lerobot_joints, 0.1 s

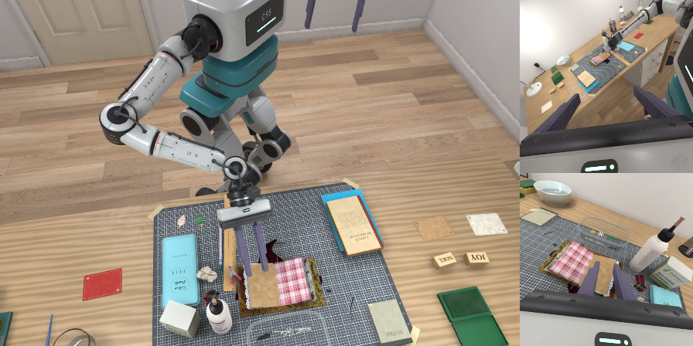R joints 36 83 -55 108 22 -60 -100, 519 -579 824, 62 -52 -59, -57 -81 12, 32. L joints 78 46 -31 131 -75 83 5, 340 49 1122, 26 -74 -62, -97 -20 -16, 128. Torso joints 277. Camera 722 -847 1672, -35 49 -80, 82 58 0
{"right_j1.pos": 36.0, "right_j2.pos": 83.1, "right_j3.pos": -55.1, "right_j4.pos": 108.0, "right_j5.pos": 21.5, "right_j6.pos": -60.2, "right_j7.pos": -99.8, "right_grip.pos": 25, "left_j1.pos": 78.4, "left_j2.pos": 46.0, "left_j3.pos": -30.6, "left_j4.pos": 131.4, "left_j5.pos": -75.2, "left_j6.pos": 83.0, "left_j7.pos": 5.3, "left_grip.pos": 100, "t1.pos": 277.2}

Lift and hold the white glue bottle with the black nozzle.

{"right_j1.pos": 31.6, "right_j2.pos": 98.7, "right_j3.pos": -58.1, "right_j4.pos": 113.2, "right_j5.pos": 22.5, "right_j6.pos": -41.8, "right_j7.pos": -95.4, "right_grip.pos": 36, "left_j1.pos": 78.5, "left_j2.pos": 45.9, "left_j3.pos": -30.7, "left_j4.pos": 131.4, "left_j5.pos": -75.3, "left_j6.pos": 83.1, "left_j7.pos": 5.4, "left_grip.pos": 100, "t1.pos": 277.2}
